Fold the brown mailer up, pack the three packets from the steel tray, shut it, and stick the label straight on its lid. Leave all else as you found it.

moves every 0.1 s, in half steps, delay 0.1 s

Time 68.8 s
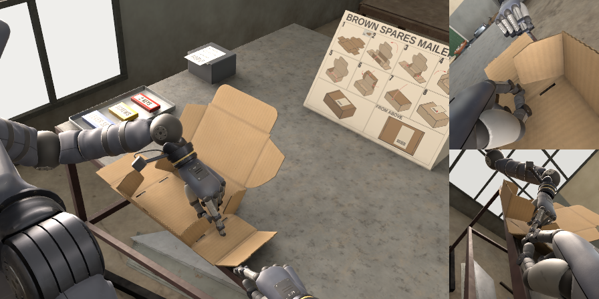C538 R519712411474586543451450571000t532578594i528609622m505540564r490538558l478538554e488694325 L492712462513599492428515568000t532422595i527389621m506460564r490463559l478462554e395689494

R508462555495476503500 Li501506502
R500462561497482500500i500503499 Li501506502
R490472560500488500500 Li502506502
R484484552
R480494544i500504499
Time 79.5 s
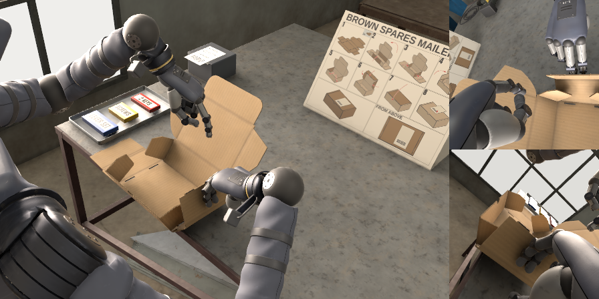C538 R499692449485596524433472568034t515522624i524572626m506571625r490540566l479539560e505690358 L482661490487599500401487508000t532422595i529391621m506460564r490463559l478462554e403656512

R496500502498500499500 L567446560502478504500
L568454559502478504500
R500500500 L568466556502480504500
L569484552500482506500e541436480
L567500548502482504500e541440477
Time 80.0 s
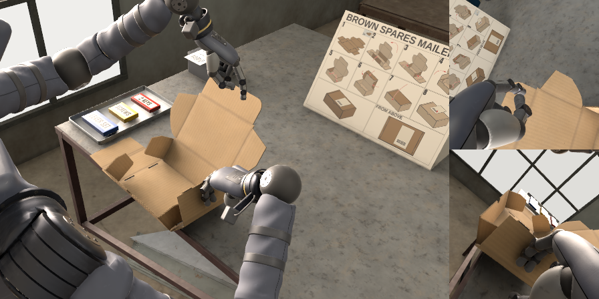C538 R499692450486596524432473569034t515522624i524572626m507572625r490540566l479539560e505690359 L500650505481598497403480489000t532422595i529391621m506460564r490463559l478462554e418638508

Rm499500500 L555518540503486503500e532470475
L540534527502490501500e523494480
L525548517
L511552509501498498500
L502538504
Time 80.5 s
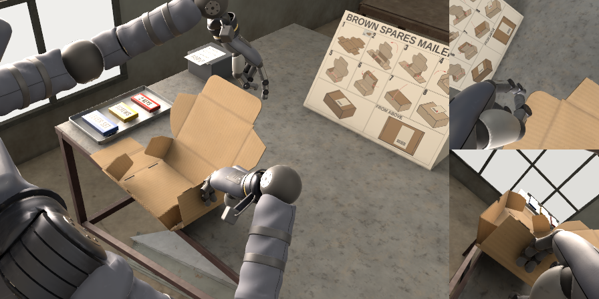C538 R499692450485596524432473569034t515522624i524572626m506571625r490540566l479539560e505690359 L510659511479598496404479480000t532422595i529391621m506460564r490463559l478462554e423637503

hold
hold
hold
hold
hold
R497500500
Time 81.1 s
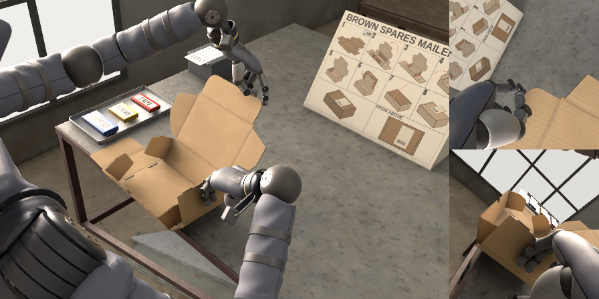C538 R499692450485596524432473569034t515522624i524572626m506571625r490540566l479539560e505690359 L510661512480598496404479480000t532422595i529391621m506460564r490463559l478462554e423638504

Rm501500500
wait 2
L495470506501510498500
L487444509500520497500
Rm499500500 L468444504500520497500
L446462495500518497500
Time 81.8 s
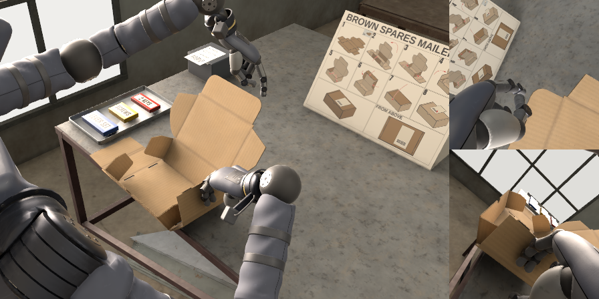C538 R499692450485596524432473568034t515522624i524572626m507571625r490540566l479539560e505690359 L506652513481598498402481491000t532422595i529391621m506460564r490463559l478462554e421634505

L424478487500518497500
L412496477500518497500
L413516469498518496500
Rm501500500 L418534463498520496500
L421546460497520497500
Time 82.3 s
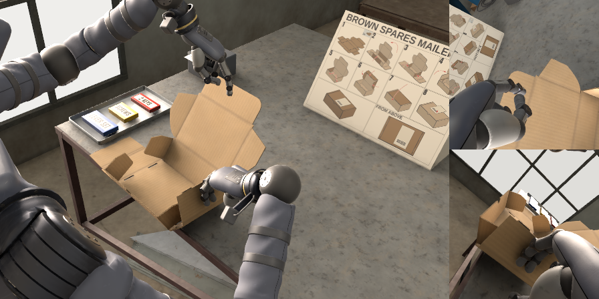C538 R499692450485596524432473568034t515522624i524572626m506571625r490540566l479539560e505690359 L485653506485599502401485508000t532422595i529391621m506460564r490463559l478462554e403646515

L423552460497520497500e425554517
L425554459498522496500
L426554457498522496500
L431554461498522496500
L438556468497524495500
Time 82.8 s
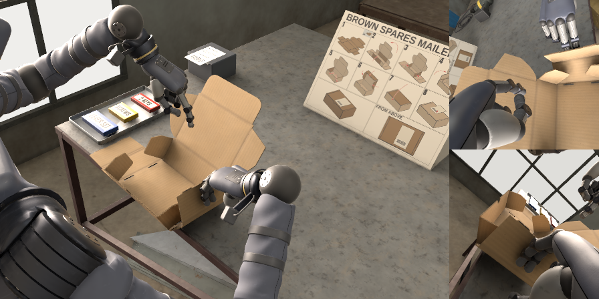C538 R499692450485596524432473568034t515522624i524572626m507571625r490540566l479539560e505690359 L465667495491599504404490528000t532422595i529391621m506460564r490463559l478462554e383660518

L453562481500526494500
L470566492502530491500
L480566501504534490500
R500500500502502501500 L485566505505534491500
R502506494508506507500 L489568506504530493500
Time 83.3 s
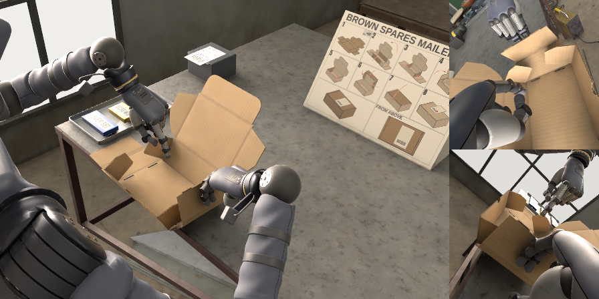C538 R499692450485596524433472569034t515522624i524572626m507571625r490540566l479539560e504690359 L457685494500600508416496554000t532422595i529391621m506460564r490463559l478462554e368669515

R505514488515508513500 L492570503504526493500
R504520490518508516500 L496572502502518494500
R501520496517506514500 L497570500500510497500
R500518500515504513500 L499556502
R499516502512502510500 L499536502
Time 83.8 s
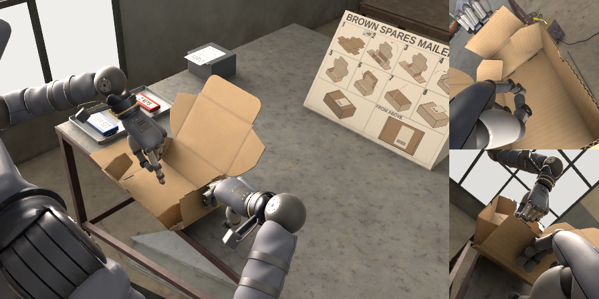C538 R499696449475589539442454567034t515522624i524572626m507571625r490540566l479539560e497696352 L456703494505599508425498566000t532422595i529391621m506460564r490463559l478462554e361676511

R497510500508500507500m499501500 L500528500
L500528500
R499500502 L500528500
L500526500
R497500503 L498518499i499500500
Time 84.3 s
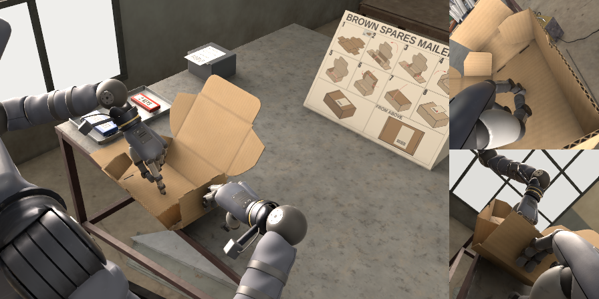C538 R498697449473587542443450566034t515522624i524572626m506572625r490540566l479539560e495698351 L456709494507599508424500566000t532422595i530390621m506460564r490463559l478462554e360678509

R493498508 L498518499503500503500
R488492516497500497500
R483486522494500495500m501500500
R481484526491500492500
R478488526489500491500
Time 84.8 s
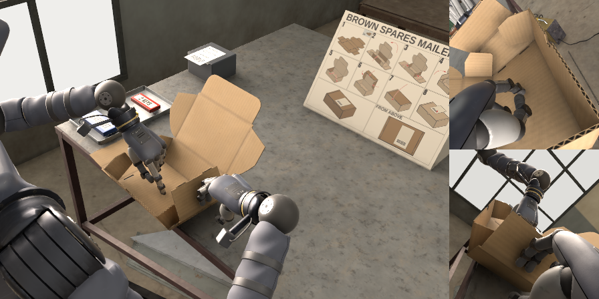C538 R495694453476589539441455567034t515522624i524571625m507572625r490540566l479539560e497697355 L456710494508599507425502566000t532422595i529390621m506460564r490463559l478462554e359678509

R478492526488500490500i500501500 Li500501501
R478496526488500490500
R482498524488500490500i500502500
R486502519488500492500
R490504515490500494500
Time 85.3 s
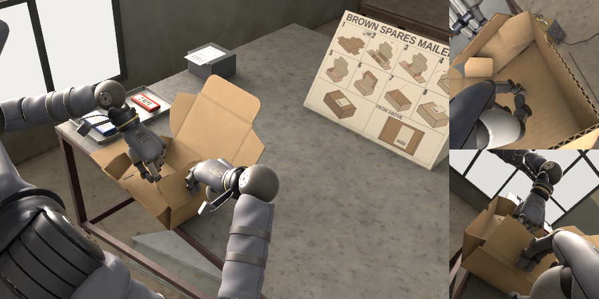C538 R489692459484595529438468572034t515522624i523570625m507572625r490540566l479539560e501694364 L456709494508599507425502566000t532422595i529390621m506460564r490463559l478462554e359678509

R492506512492500493500i501503501
R496506507
hold
hold
hold
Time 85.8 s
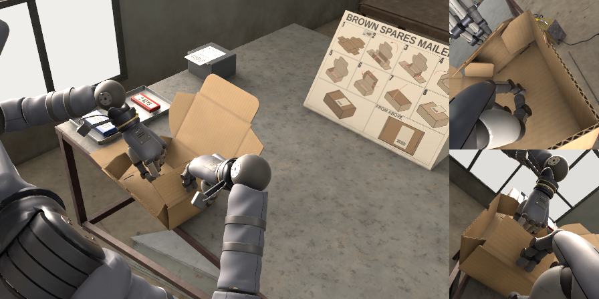C538 R488692460487596526437472572034t515522624i524572625m507572625r490540566l479539560e502693366 L456709494508599507425502566000t532422595i529390622m506460564r490463559l478462554e359678509

L500486500505500507500
L499458502
R500506500498500499500 L500434503505498504500
L499428502502494504500
L504426498499486504500
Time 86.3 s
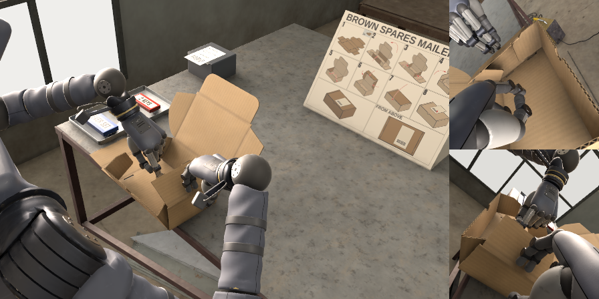C538 R488692460487596526437472573035t515522624i524572625m507572625r490540566l479539560e502693366 L455698495505599509424498564000t532422595i529391622m506460564r490463559l478462554e362674512

L510424495496476507500
Ri499500500 L512422492496468510500
L515422489496464510500
L519424493495464509500
L524426500495466509500
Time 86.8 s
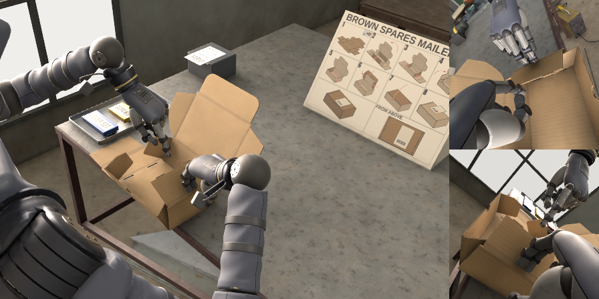C538 R488692460487596526437472572035t515522624i523572625m507572625r490540566l479539560e502693366 L458677492495600505409494540000t532422595i529391622m506460564r490463559l478462554e373666517

L538430517496470510500
L553436533498472509500
Ri501500500 L563442544500474506500
L566444552502478507500
L569444555502478507500
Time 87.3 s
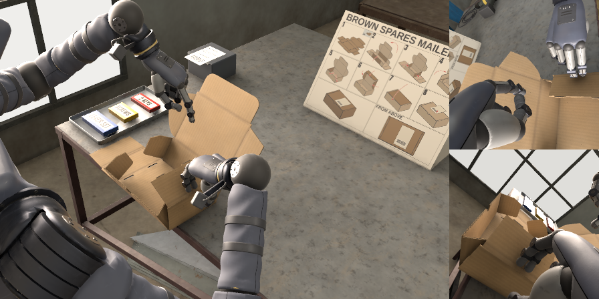C538 R488692460487596526437472572034t515522624i524572625m507572625r490540566l479539560e502693366 L472659501487599501402487515000t532422595i529391622m506460564r490463559l478462554e392653518

L570448553502478504500
Ri500499501 L572456552502478504500
L570468550503478505500
L571486546502480504500
L570502542502484504500
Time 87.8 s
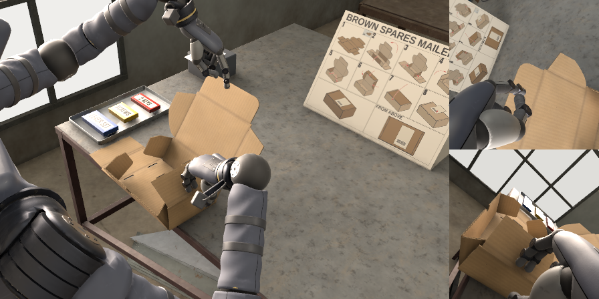C538 R488692460487596526437472573034t515522624i524571626m507572625r490540566l479539560e502693366 L491648515481598498402481495000t532422595i529391622m506460564r490463559l478462554e410638513

L556520533500488503500
L541536523502490501500
L524550515
Ri500500499 L511552509
L502534504
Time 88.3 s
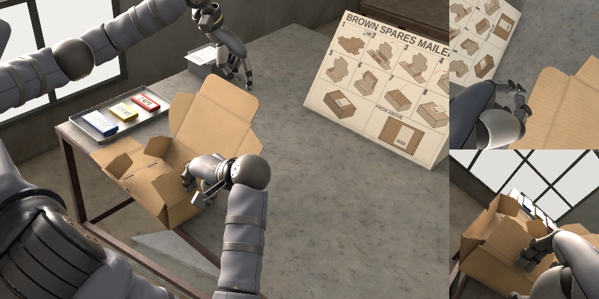C538 R488692460487596526437472572034t515522624i524571626m507572625r490540566l479539560e502693366 L501658520479598497403479488000t532422595i529391622m506460564r490463559l478462554e417638508

L500514500
Ri499500500
L500500500
L495498496
L471486475
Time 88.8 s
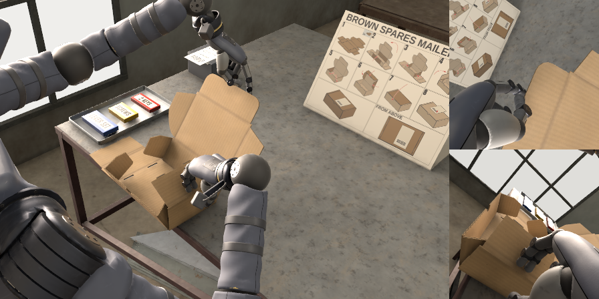C538 R488692460487596526437472572034t515522624i523571625m507572625r490540566l479539560e502693366 L501659520479598498403479488000t532422595i529391622m506460564r490463559l478462554e416639509

Ri500500501 L447474451500498500500
L439470448i500499499e458512524
L447470454e467500519
L451472455
L451474455e470492516
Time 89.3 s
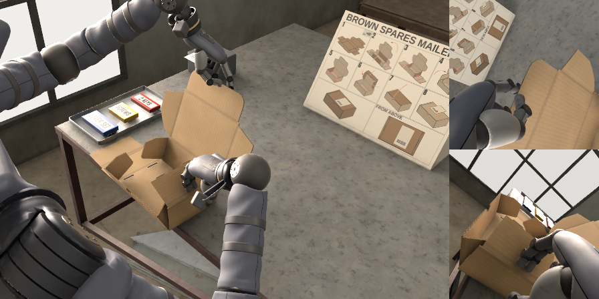C538 R488692460487596526437472572034t515522624i523571626m507572625r490540566l479539560e502693366 L487652507480598498403480487000t532422595i529390621m506460564r490463559l478462554e406642514

L450480454e460480521
L447484454e458474522
L448488453e460476518
Ri501500500 L447492451e459476517
L447496451i500501501e464486514
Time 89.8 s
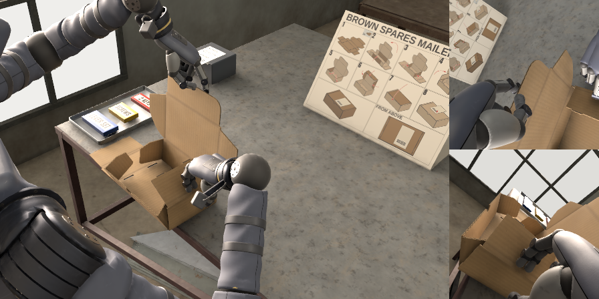C538 R488692460487596526437472572034t515522624i523571626m507572625r490540566l479539560e502693366 L472648494480598498403480487000t532422595i528389621m506460564r490463559l478462554e395636520

L451500455e465488512
L471500472e482488506
L491500492e493492502
Ri500501500 Li501501500
hold
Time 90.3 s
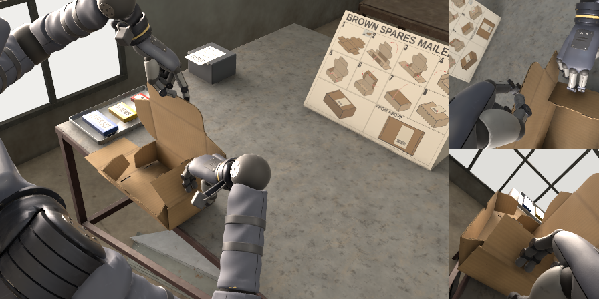C538 R488692460487596526437472573034t515522624i524572625m507572625r490540566l479539560e502693366 L465648488479598497403479487000t532422595i528390621m506460564r490463559l478462554e391634521

Li501501500
R501506498 Li501501500
R500506500498498499500
R497506500498494499500i499500500
R496504502497494497500
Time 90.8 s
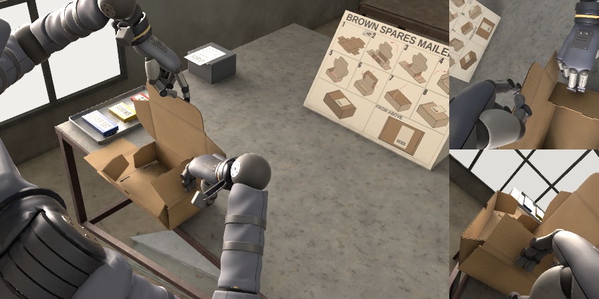C538 R488692460487596525436472571034t515522624i524572625m507572625r490540566l479539560e502693367 L465648488479598497403479487000t532422595i529391621m506460564r490463559l478462554e391634521

R495504503
hold
Ri501502501
hold
Ri501503501
Li501500501
Ri501504501
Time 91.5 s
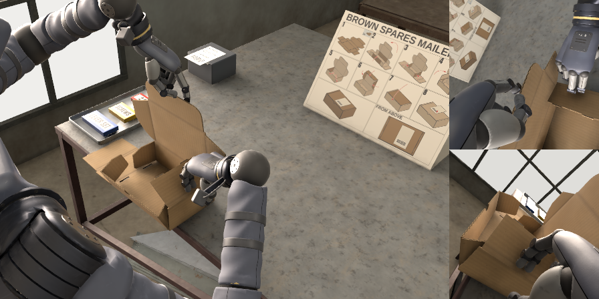C538 R487692461488596524435474571033t515522624i523570625m507572625r490540566l479539560e502692368 L465648488479598497403479487000t532422595i529390621m506460564r490463559l478462554e391634521

hold
L500484503
L501456511501502496500i500502500
Ri501503501 L495446509502506491500
L483458501504510493500i499500499
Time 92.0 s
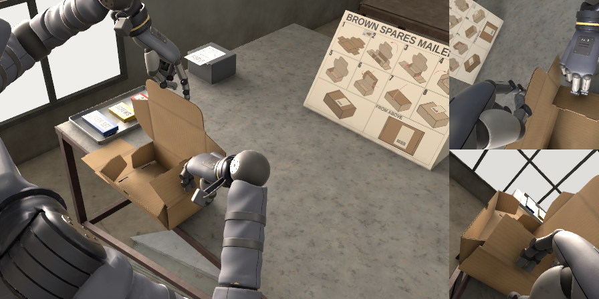C538 R487692461487596524435474571034t515522624i524571626m507572625r490540566l479539560e502692368 L465640489482598498402482489000t532422595i529392622m506460564r490463559l478462554e391631521

L467480490507518492500
Ri501503500 L452502479509526489500
L447518473510532488500i500499500
L447530470509534489500
Ri500502500 L454544471508534488500
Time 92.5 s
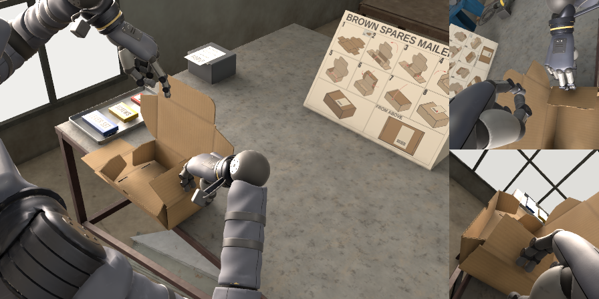C538 R487692461487596524435474571035t515522624i524572625m507572625r490540566l479539560e502692368 L454641484493599510401492512000t532422595i529390621m506460564r490463559l478462554e380634523

L464560474508534488500
Ri500501500 L471574478506534490500
L476582479505534488500
L477586478505534488500
R500504500498500499500i500500501 L479586479506534487500
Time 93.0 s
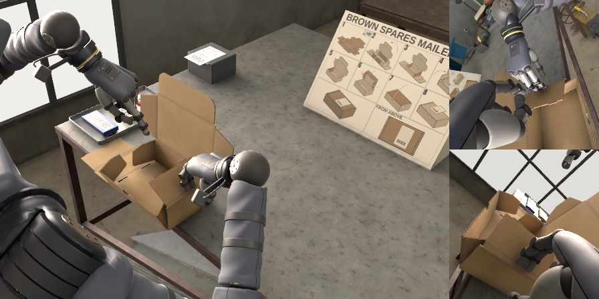C538 R487692461487596524435474571035t515522624i524573625m507572625r490540566l479539560e502692368 L446661477509598516410501543000t532422595i529390621m506460564r490463559l478462554e363649522

L483584477506532487500
L484582476505530488500
R500506500 L493580475504528490500
L502576476504522493500
L511572478504514495500
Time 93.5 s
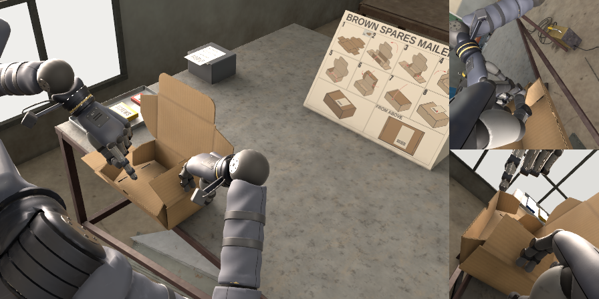C538 R487692461488596524435474571034t515522624i524572626m507572625r490540566l479539560e502692368 L444683471523596517425507566000t532422595i529390621m506460564r490463559l478462554e349660517

L517568478503510497500
L518566476501510498500
Ri500500499 L518566476501510498500
L519548487501506498500
L519516506
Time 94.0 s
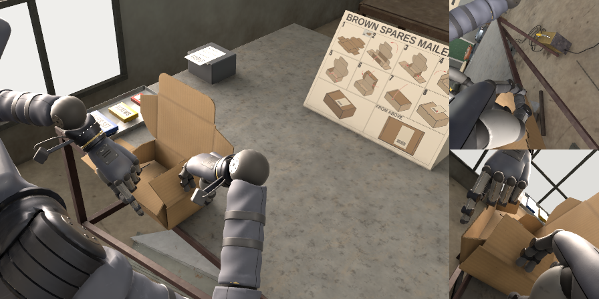C538 R487692461488596524434474571035t515522624i524572625m507572625r490540566l479539560e502692368 L449700465526595516431507572000t532422595i529390621m506460564r490463559l478462554e353670513

Ri499500500 L520494517
L517488517
Ri499499501 L515488516
Ri500499501 L515490516
L514494515
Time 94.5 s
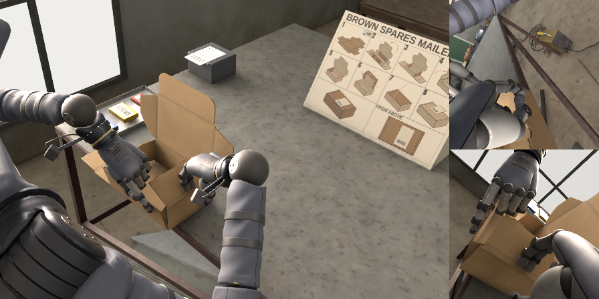C538 R487692461488596524434474571034t515522624i523572625m507572625r490540566l479539560e502692368 L453698469526595516431507572000t532422595i530390621m506460564r490463559l478462554e356669514

L514496515
L509498511
Li498500500
L502500501
L502500501
hold
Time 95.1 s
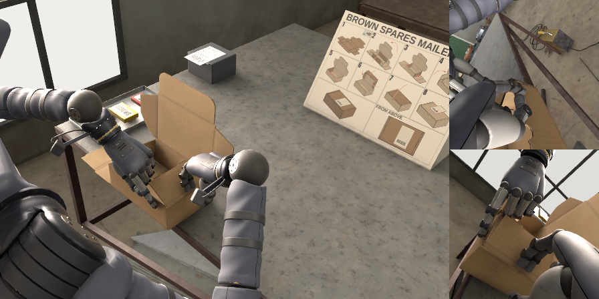C538 R487692461488596524434474571034t515522624i523571626m507572625r490540566l479539560e502692368 L455698471527595517431507572000t532422595i530390622m506460564r490463559l478462554e357669514

Li498499500
hold
R500506500i501500499 Li497499500
R499508502497498497500 L502500501
R499508502497496497500 L492494501i497499499
R498508499 L476486498
Ri501500501 L466474502499498502500
L467460514498496506500i500501500
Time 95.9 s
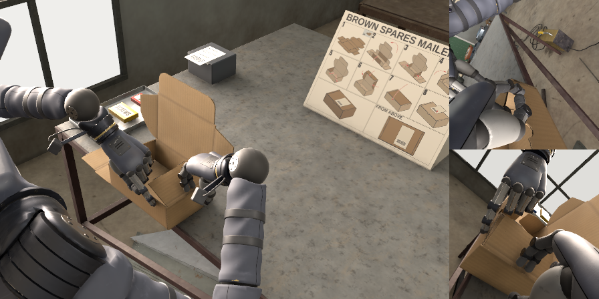C538 R487692461488597523433475570034t515522624i524571624m507572625r490540566l479539560e502692369 L452695471526595516431507572000t532422595i527389621m506460564r490463559l478462554e353666515

L478458534494494510500i501501501
Ri500500501 L494464553493492515500i502501501
L508480568493490518500
L520498575493490518500i501500500
Ri500501500 L523518568493490515500
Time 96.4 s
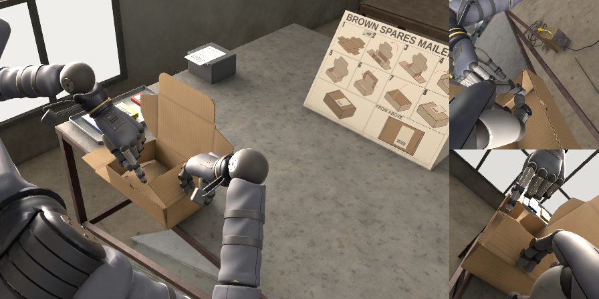C538 R487692461488597523433475570034t515522624i524571626m507572625r490540566l479539560e502692369 L449687484514598513426502567000t532422595i529390622m506460564r490463559l478462554e353660518

L519538551494490513500
L512556532498494509500
Ri500501500 L506568518499496504500e497514495
L502562507e492514493
L500544503
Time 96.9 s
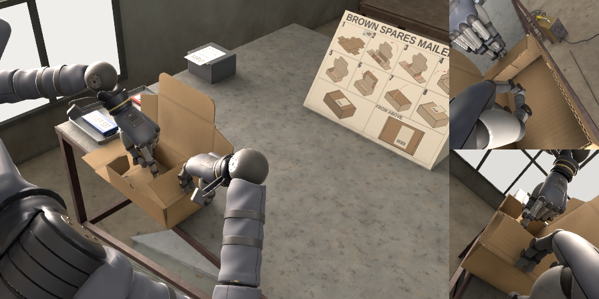C538 R487692461488597523433475570034t515522624i524571625m507572625r490540566l479539560e502692369 L452700494505599509421498562000t532422595i529390621m506460564r490463559l478462554e355663517

Ri501502501 L500532500
L502528501
L500530500
L500528500
R497506503 L500522500
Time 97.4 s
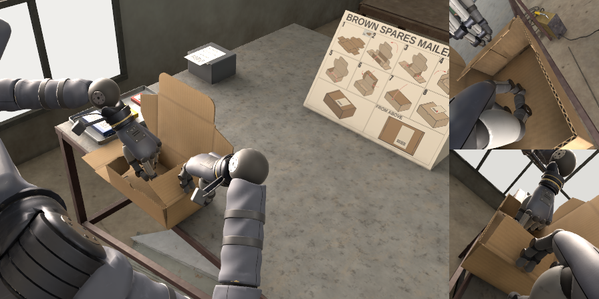C538 R487692461488597523433475570034t515522624i524571626m507572625r490540566l479539560e503692369 L452709494505599509421499562000t532422595i529390621m506460564r490463559l478462554e354666515

R493504508497500497500
R490504512494500498500
R484504515494498498500i501505501 Li500501500
R484506515495500496500i501509501 Li500501500
R484508515494500495500i501513502
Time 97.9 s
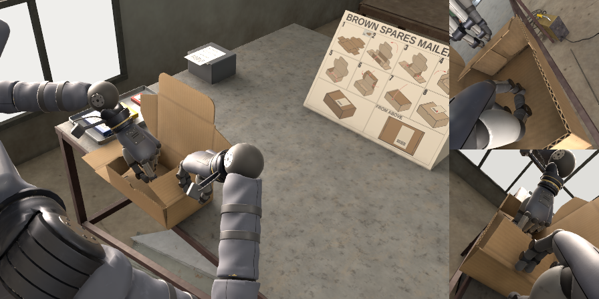C538 R485692463491598520433479571028t515522624i523562624m507570624r490540566l479539560e503691372 L452709494508599507422501562000t532422595i529390621m506460564r490463559l478462554e353666515

R484514515491500492500i501517503m499503502 Li500501501
R486524517488500490500i502520504m499504502 Li500501501
R488528514491500492500i502525504m500505502
Ri503529506m500506503
R495526509496500499500i503532506m500507503
